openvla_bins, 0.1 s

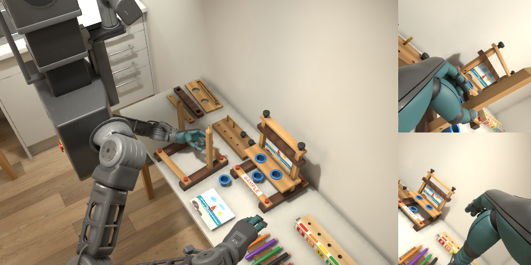R 128 295 1075, 29 37 88, 56 -81 17, 96, tips 15 -12 123, 21 106 124, 4 106 125, -13 107 122. L 24 57 1609, 60 58 -55, -80 44 -41, 36, tips 15 -21 125, 24 -72 126, 6 -72 125, -10 -40 66. Base. Camera 1366, -3 -68 -73

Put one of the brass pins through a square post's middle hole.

128 128 128 128 128 128 255 128 128 128 128 128 128 128 128 128 128 128 128 125 125 130 128 128 128 96 128 128 128 128 128 128 128 128 128 128 128 128 128 128 128
